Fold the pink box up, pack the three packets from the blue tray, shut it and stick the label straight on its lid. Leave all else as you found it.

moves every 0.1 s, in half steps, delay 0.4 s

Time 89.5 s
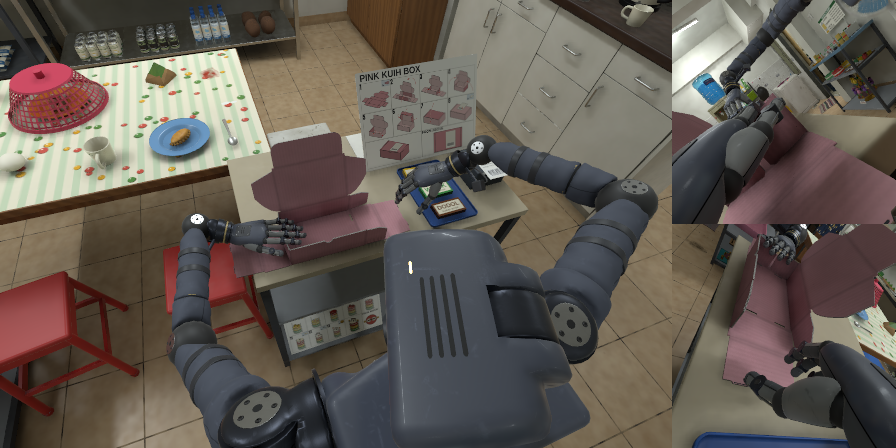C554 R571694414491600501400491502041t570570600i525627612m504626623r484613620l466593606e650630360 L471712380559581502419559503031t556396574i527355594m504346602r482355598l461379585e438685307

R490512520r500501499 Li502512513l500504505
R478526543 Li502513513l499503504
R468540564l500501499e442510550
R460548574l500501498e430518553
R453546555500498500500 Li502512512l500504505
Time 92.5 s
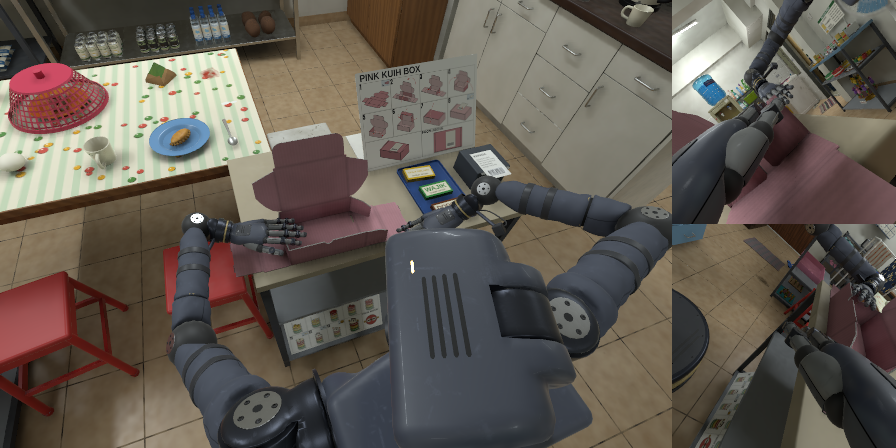C554 R574709382491600497406491468030t556604574i526643597m504653602r482645598l460624584e658638352 L471711380559581503419559504029t556396574i527359599m504346602r482355598l460375583e438685307

R465500556r498501498e459498539 Ll500504505
R462500555499502503500r497501498e460502537 Ll500505505
R462504547498502505500 Ll500504504
R462506536499502507500r497501499 Ll500503503
R466504522498504505500r500500501 Ll500503503
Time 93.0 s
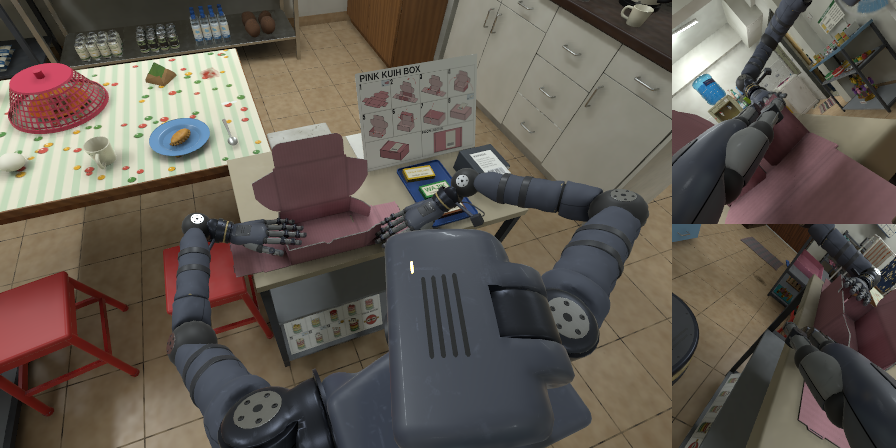C554 R565710392491600497406491467030t556604574i526643597m504653602r485645598l460623585e650637361 L471711380559581503419559503030t556396574i526357597m504346602r482355598l460378586e438685307

R476496514497508504500 Li502510511
R506480517500508496500m498502497r501499501
R536460525504506485500m497503496 Li502510511
R551448529508504474500m499501498 Li502511512l499502503
R549442528510502469500m500501500r500499500e504448494 Ll499502502
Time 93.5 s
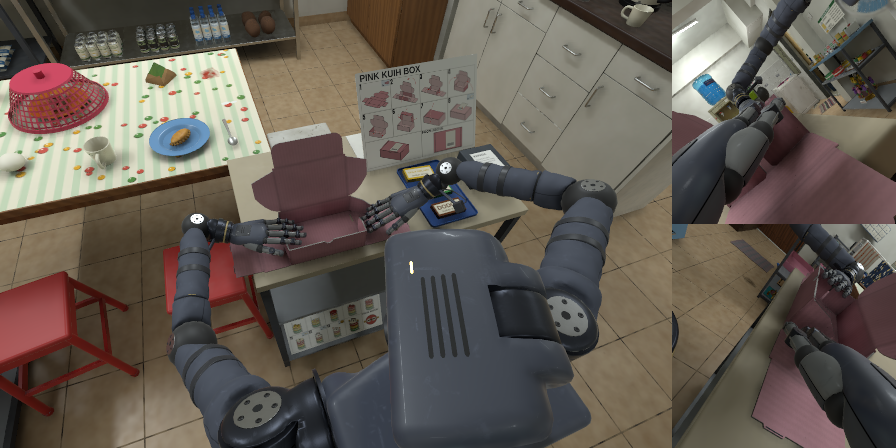C554 R555710403486599495406486470029t556604574i526643597m506651604r481646597l460623585e640639369 L471711380559581503419559503030t556396574i526357597m504346602r482355598l461379587e438685307

R536442525509498467500m501500501r500499500e488446503 Ll499502502
R526446523508496465500r500503496 Li501511512l500501502
R518458520506498471500 Ll499500500
R513470514506498480500 Ll500501502
R507484510503498488500 Li501512512l500502503
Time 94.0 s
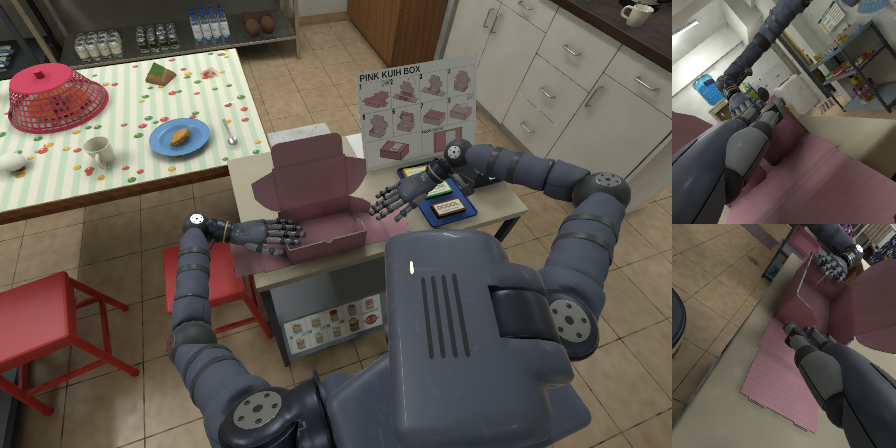C554 R566697409505600502404505473030t556604574i526643597m504655601r483641603l460623585e641628367 L471711380559581503419559503031t556396574i527355595m504346602r482355598l460379587e438685308

hold
Li501512512
R497504504 Li501512511l500505505
R496504502 Li501511510
R488518499502498490500
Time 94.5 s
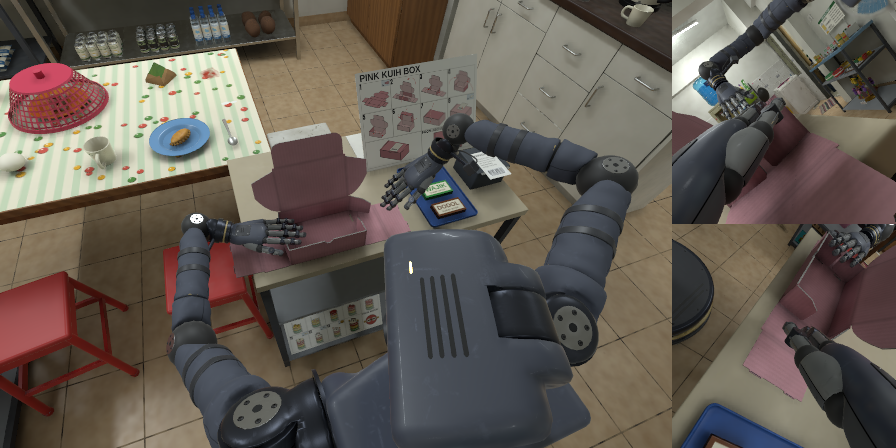C554 R571687412524597508407525472030t556604574i526643597m505654602r483641602l460623585e639622368 L471711380559581503419559503031t556396574i527355596m504346602r482355598l460375583e438685308

R476534496506496480500 Ll500503503
R461538492509496472500 Li502510510l500503504
R453532489510498469500e432474530
R448518487508498479500e436474524
R448508487503500492500 Ll500503503
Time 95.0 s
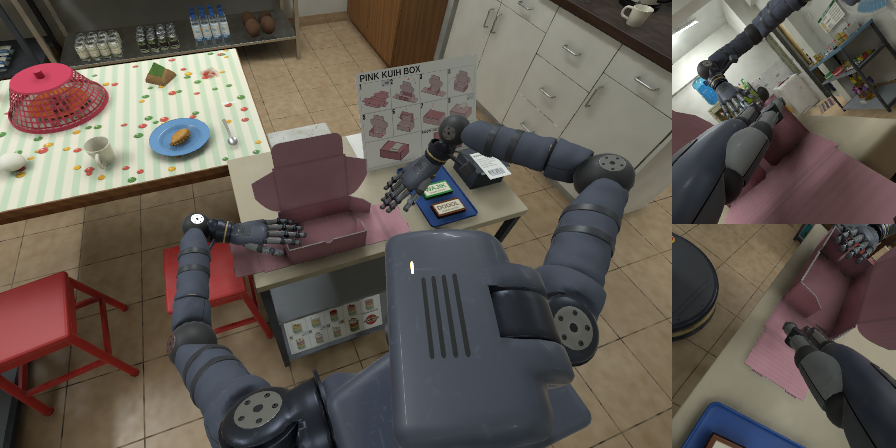C554 R570690412529595509409530471030t556604574i526643597m505654602r483642602l460623585e637622369 L471711380559581503419558503029t556396574i526358598m504346602r482355598l460378585e438685307

R448504487499500498500
R448504487 Li502510511
R448506489499500503500
R451512490497500508500r499503495 Ll499502503
R456526492492498521500m500501498r497503495
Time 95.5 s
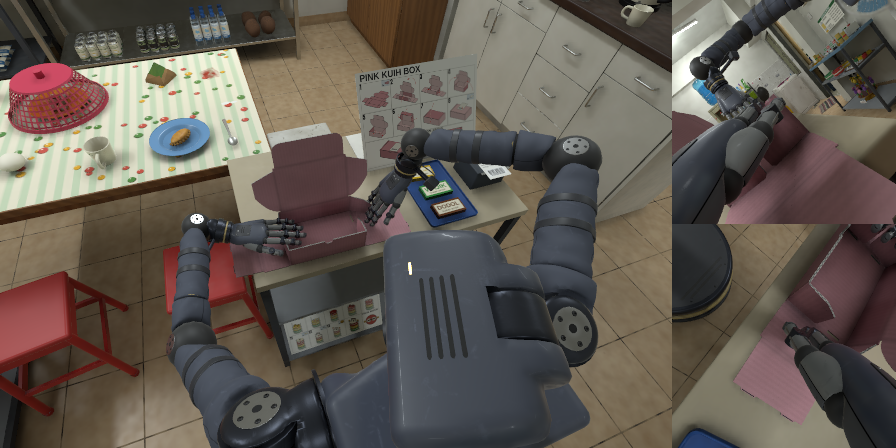C554 R558695408546588515417548472030t556604574i526643597m505654602r483642602l460623585e622617375 L471711380558581503419558503029t556396574i527358597m504346602r482355598l460378585e438685307

R464538495489498532500m500501498r496502496l502504496e517536503 Li501512513
R470542497489498532500i501502498m500500499r495501497e519540502
R465542497488498526500r495497502l502509491 Li501512513
R458536491491496513500t499501500r494497502l502511489 Li501514514
R451526485t501501499r494496502l503513488 Li501515515
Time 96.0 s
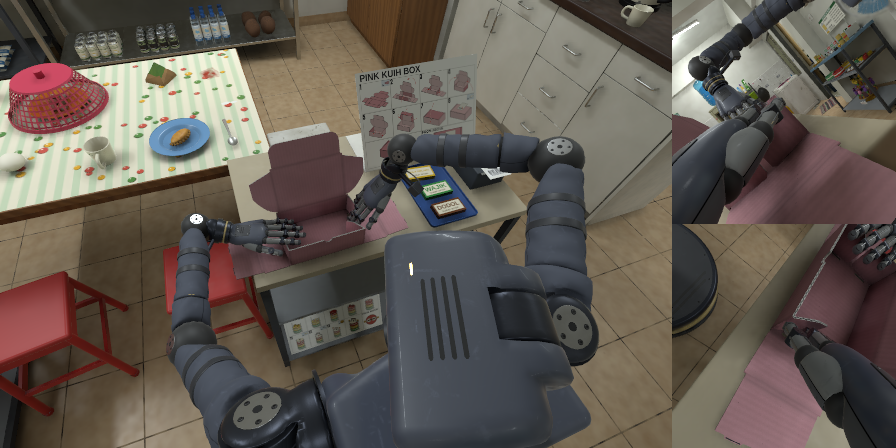C554 R545698404532594511410534472029t556604574i526642598m504653602r487646596l458614594e618622378 L471711379559581503419559503030t556396574i527356596m504346602r482355598l460377585e438685307

R448516483t500501498r493496502l503514486 Li500516515
R448508483t501501498r492497500l503515485 Lt499500500i498516515l501501502
R461484487500498491500t498503497i500499500r492496502l502515484 Lt499500500i498512511
R481456491t496504496r493496505l501516483e484460499 Lt498499500i497511509l500499499
R501430497502500495500t497505494r496495507l501516482 Li497510508
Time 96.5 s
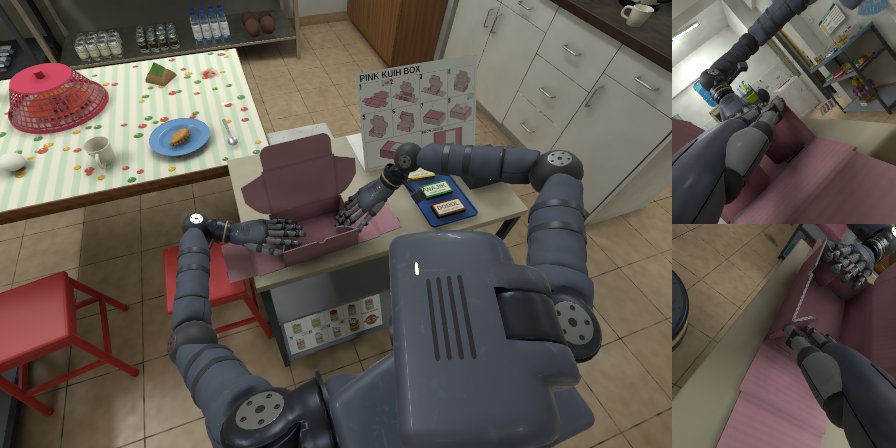C554 R537702402515599506406517470031t557602576i527644596m504653602r485648593l461614594e619628379 L471710379560580502420560504030t558397574i530357597m504346602r482355598l460379588e438685308

R522422505502500499500t497505493r498494509l500516479 Lt495498501i496510508
R555444514498500505500t499503495i500501499r499494508l498513481 Li496507505l500503503
R586472523494504512500t500500499i500500501r503499503l497500500 L507536501t495499502i498504503l500503503
R601498526492508517500t501499502i500500501r505501500l498494508e593524458 Lt493498502i499502503
R605512526494508520500i500500501r505501500l498492511e593528449 Lt492498503i499501502
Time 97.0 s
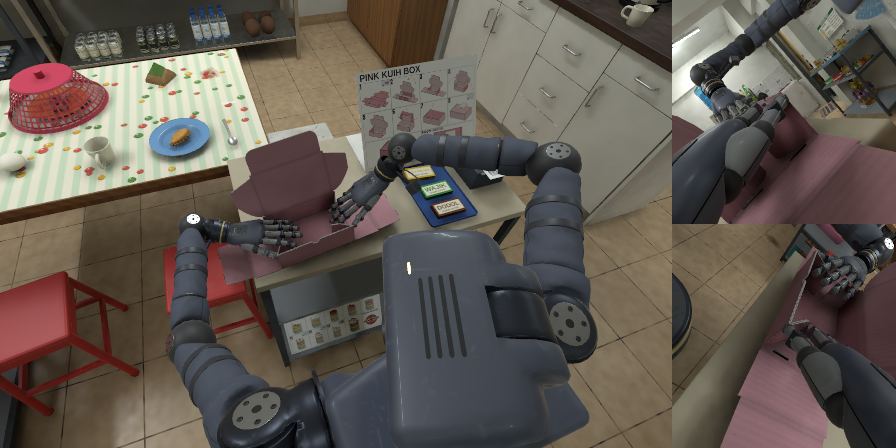C554 R536692401518598506407519469029t555604575i526642597m504653602r477646593l464624584e618624378 L470711379560580503420560505028t560397573i528362602m504346602r482355598l460376584e438685308

R605526530493504523500r502501500e581540451 L509534500490498507500i500502503
R599540533490500527500r501501500e559546461 Lt494499503i500503504
R594550535489496527500t501499500e541544470 L507534501i501503504
R588554536489494529500e523542483 Li502503504
R570548531492492526500t500500501 L504534500t494499502
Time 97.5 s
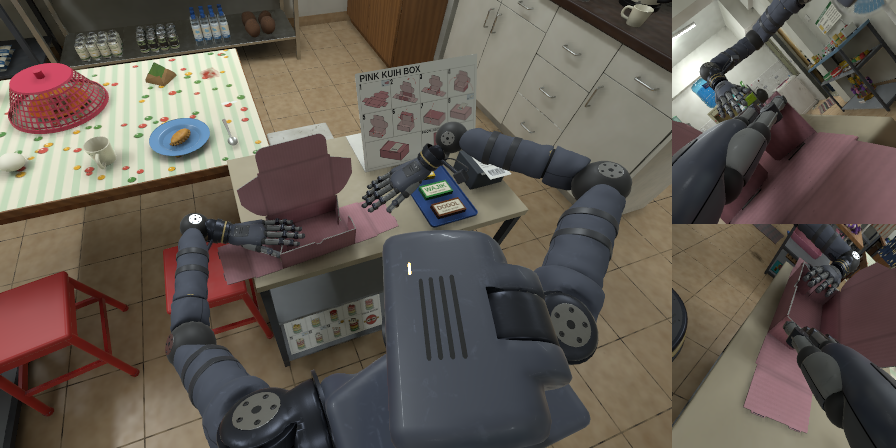C554 R560687406503600502404503473029t555604574i527643597m504653602r482644598l460624584e639627369 L470711379559581504419559505028t558396573i525360600m504346602r482355598l460377585e438685307

R552538526495494518500 Lt495499502
R530524517498496510500 Li502505506
Lt495499502
Lt494499502
Li502506506
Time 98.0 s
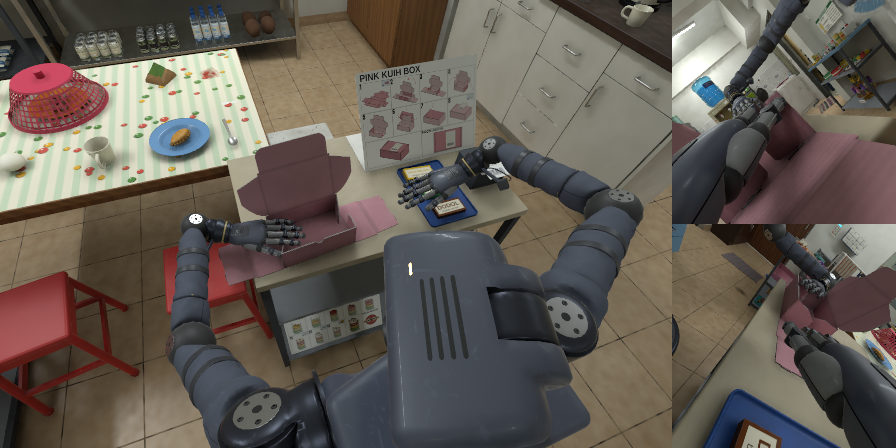C554 R583700414476597492408475470030t556604575i527643597m504653602r483645598l460623585e649639362 L471711379558581504419558505030t556396575i526356597m504346602r482355598l460377585e438685307

R498504505 Lt493499501
R494514520497496499500 L501534497t495499501i502507507l500502503
R489524538497492499500 L497534495t493499501
R484534552499488498500e439534544 L493534494i502506506
R482538555500486500500e426550546 L489534492t494498500l500503503
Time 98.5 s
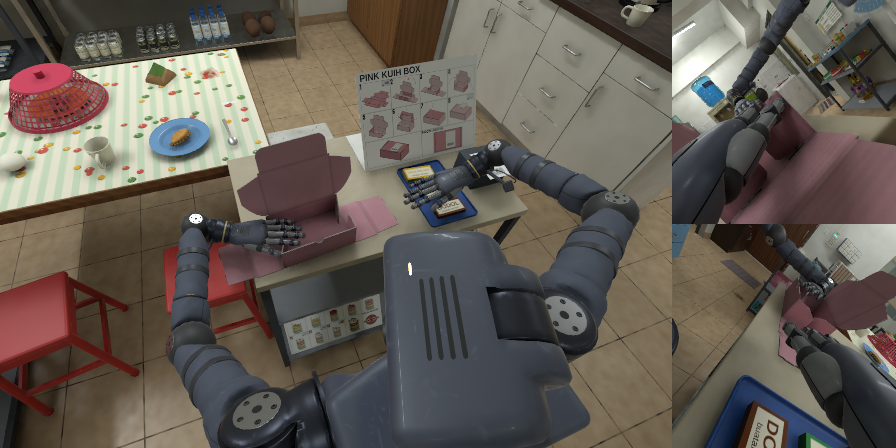C554 R584701414475596492409473469030t555604575i527643597m504653602r483645598l460623585e649640362 L471711379558581504419558505030t556397575i527357597m504346602r482355598l460377584e438685307

R486544540500488500500e435548535 L487534491t493498500l500504504
R490546520e458536520 L486534489i502505506
R494544510 L489534490t497499499i503505506l500503504
R494540505 Lt505501499l500503504
R495526504 Lt507501499i504505506
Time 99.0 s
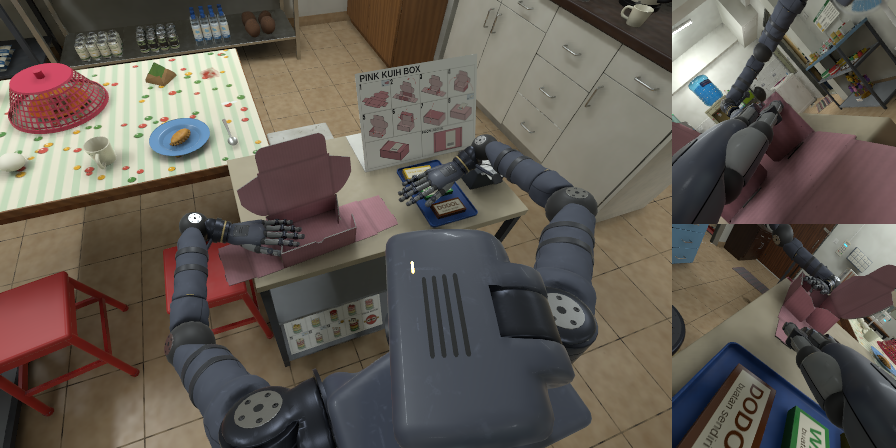C554 R582708424475596489412473461030t555604575i527643597m504653602r483645598l460623585e637647370 L469711379557582503418557505028t552396576i526359598m504346602r482355598l460376584e437685307

Li505505505
R496502502 Lt504501500l499503504
Li505505506
Lt501500500i504505506
Li504505506l500505506
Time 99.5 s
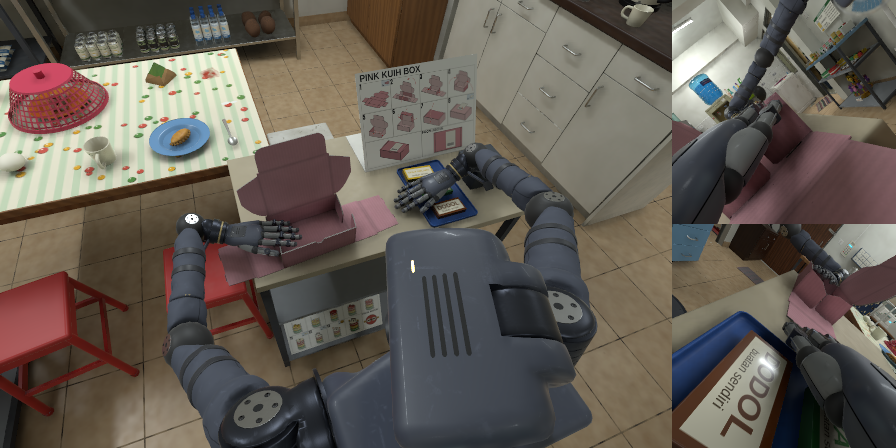C554 R581717426475596489413473459030t555604575i527643597m504653602r483645598l460623585e629654373 L468711378557582503418557505029t554396575i525356597m504346602r482355598l461377585e436684306

Li504506507l500506506
R497502504 Lt501500500i504506507
L495538494i504506507l500505505
L492536493i504508509l500501501
L491536491t501500500l499500500
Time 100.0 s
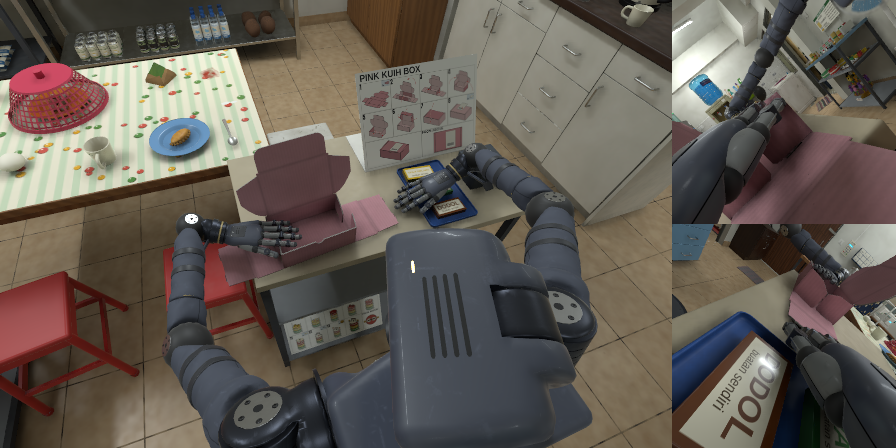C554 R581717426476596489413473459030t555604575i527643597m504653602r483645598l460623585e630654373 L468711378557582504418557505030t556396575i527356596m504346602r482355598l460377585e436684306

L492536493t499500500i504509509
Ll500501500
Lt499500500
Lt499499500i503507507l500502502
Lt498499500i503508508l499500501
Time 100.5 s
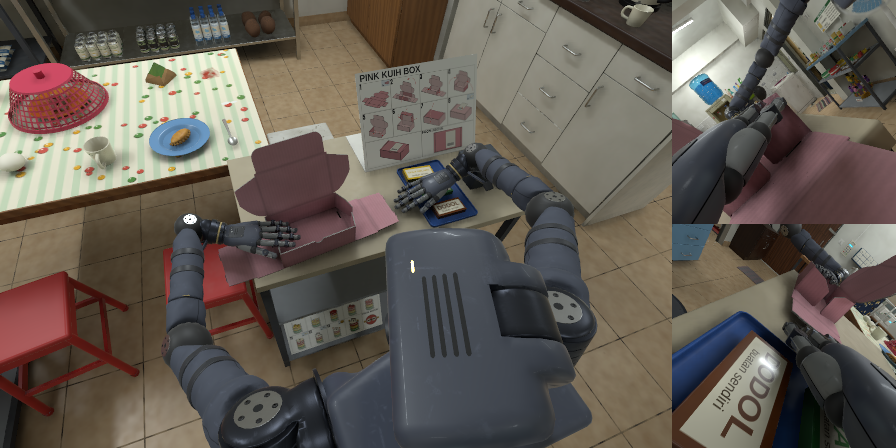C554 R581717426476596489413473459030t555604575i527643597m504653602r483645598l460623585e630654373 L467711378557582503418557504031t557397574i527355595m504346602r482355598l460378586e436684306

Lt499499500l499500501
R499482503501500497500 L503532496i503508508
R500456504502500495500 L509534500l499504504
R491434500504500489500 L513534500i503507507l499504505
R477424493507502481500 L513534500t501500500i503506507
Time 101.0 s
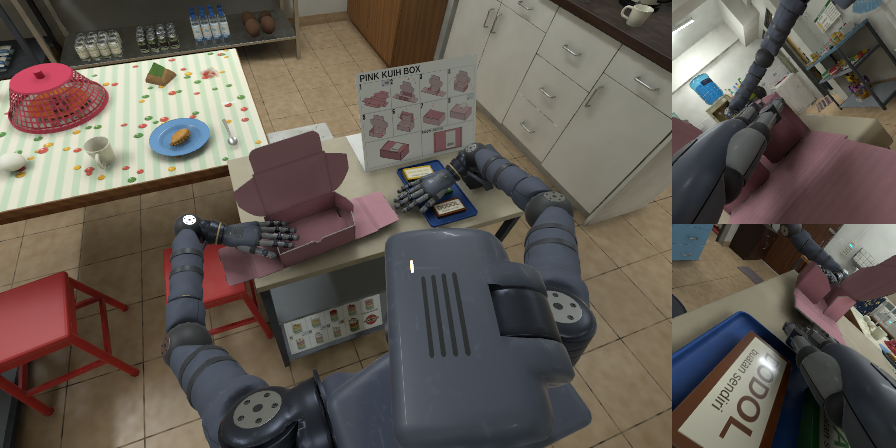C554 R581717426476596489413473459030t555604575i527643597m504653602r483645598l460623585e629654373 L467711378557582503418557504029t555396575i527358598m504346602r482355598l460375582e436684306

R458422487511504473500 L514534502t501500500l499504505
R442426481514504465500 L515536504
R432440479515504462500 L514540502t499500500i503504505
R432458479517502461500e476450514 L509544500t501500500l500503503
R444476484513502467500e466456518 Lt499500500
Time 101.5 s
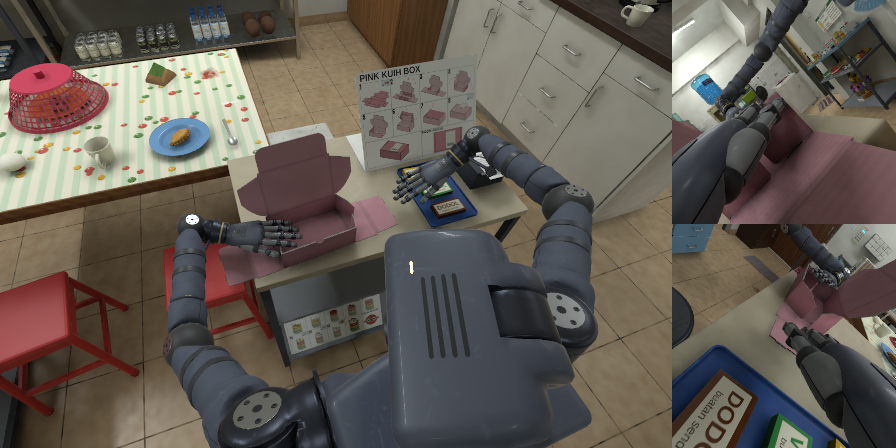C554 R578701425487599494410485459030t555604575i527643597m504653602r483645598l460623585e635646372 L469711379558582504418557504029t556396574i527358599m504346602r482355598l460376584e437685306

R459488493509502476500 L508544498i501507508l500502502
R478496499503500488500
R490502502500500496500 Li500508509l500501502
Lt498499500
Ll500501501
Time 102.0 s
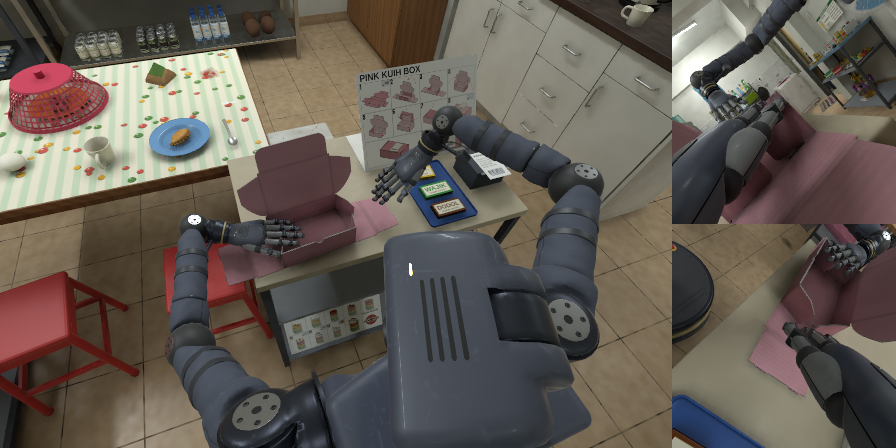C554 R564688419520598509410522462030t555604575i527643597m504653602r483645598l460623585e632633374 L470711379558581505419558504031t556396574i528354594m504346602r482355598l460379587e438685307

Ll501503503
Lt498499501
Li500507508l500501501
R499506507
Lt500500501
Lt499500501l499501501
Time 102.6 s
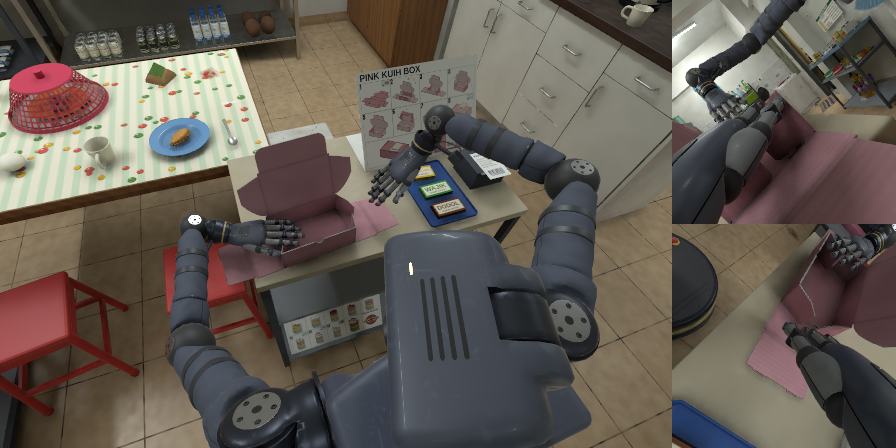C554 R562687418523597510411526463030t555604575i527643597m504653602r483645598l460623585e629631375 L470711379558581506419558505030t556396574i527356596m504346602r482355598l461378586e438685307

Lt500500501
Lt498500500
R494512505500498496500 Lt500500501
R481526502505496487500 Lt498499500
R468538497509494478500 Ll500501502
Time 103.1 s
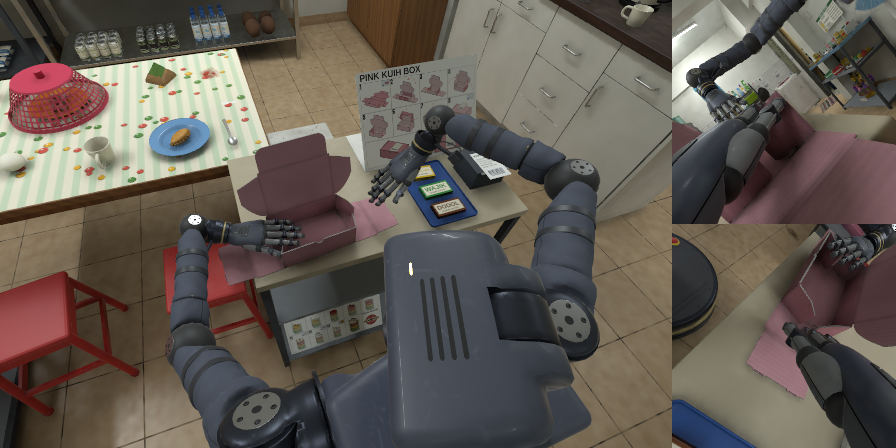C554 R562687418523597510411525463030t555604575i527643597m504653602r483645598l460623585e629631375 L470711379558581505419558505031t556396575i527355595m504346602r482355598l460377585e438685307

R458536491513496472500
R454528486511498473500 Lt499500500i501508509
R451516485506500484500 Lt498500500
R453510485502500495500e463494511 Lt499500500i501508508l500503504
R454506486e470494507
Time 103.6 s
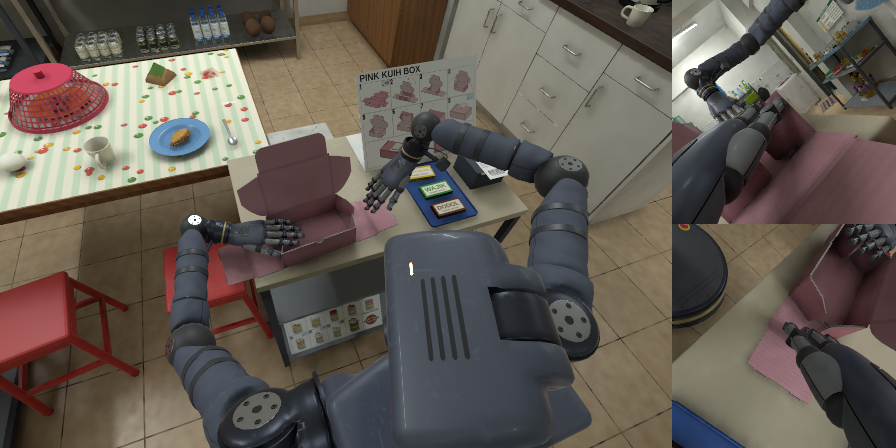C554 R558692417534593516416538462030t555604575i527643597m504653602r483645598l460623585e625631377 L470711379558581506419558505030t556396574i527355595m504346602r482355598l460376584e438685307

R454506486e466494507 Li501509508l500504504
R451506485r500497502 Lt498499500l501504505
R451514485494500507500r500498501 Li501506506l501503503
R457528489490500516500m501505495r500501498 L504544498t497499501i499505506l500501501
R469534495486500527500i500500499m500504496 Lt496499501i499504505
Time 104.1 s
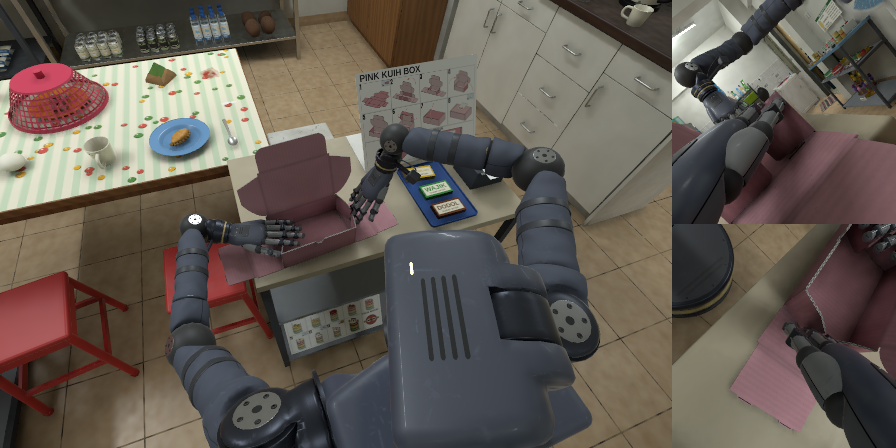C554 R546695412544588520420548464029t555604575i527643597m504651603r483644599l460623585e613629381 L470711380558581506419558505029t556396574i527358598m504346602r482355598l460376585e438685307

R477540498484498532500m500501499r500503497 Li499504505
R475536499487498528500i500501498m500500501r500502498l500501499 Ll500501500
R472526498492500517500r500501499
R468514493495500509500 Li500505505l500501500
R464508490t501501498m499500500l499501499 Ll500501500
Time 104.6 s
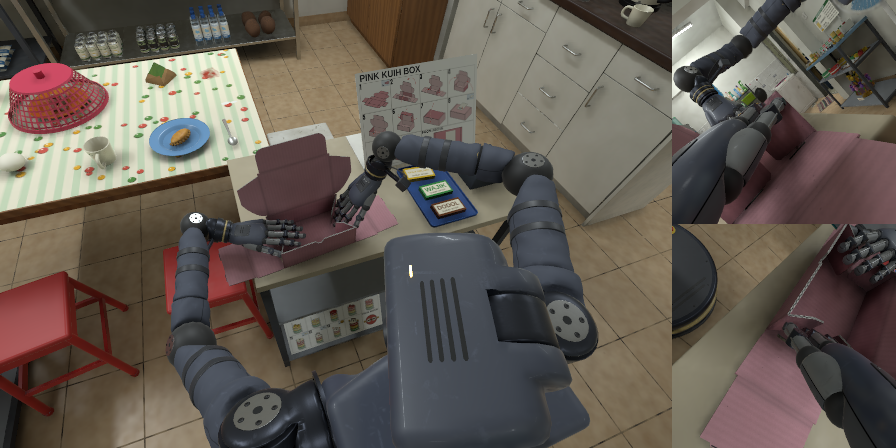C554 R536700408530594514414533461029t555604575i526642599m505654601r483644598l460622586e610633382 L471711380557582505418557506029t556396574i527358598m504346602r482355598l460378586e438686307

R463504491m500499500l499501498e478492504 Lt496499500l500501499
R465504492t502500498l499501498 Li500505505l500500499
R473504495t503499499l499501499 Ll500500498
R485506501t502499500 Ll500499497
Lt497499501l500499497
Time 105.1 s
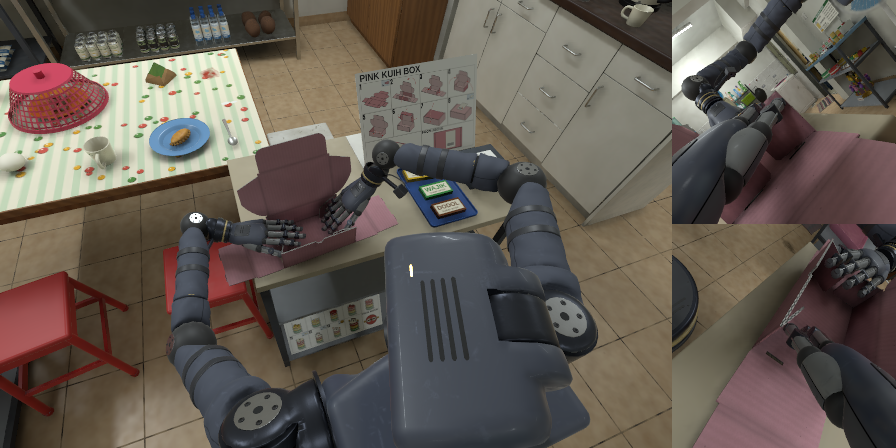C554 R527704404518598508411520459029t555604574i527643597m504654602r483645597l460622586e608639382 L470711380557582505418557507029t556396574i526359599m504346602r482355598l460377586e438685307

Li501504505l500499497
Lt495499501l499499496
R500494504 Lt496499501i501504505l499499496
R502472504 Li501503504l499499497
R507452506 Ll499499496
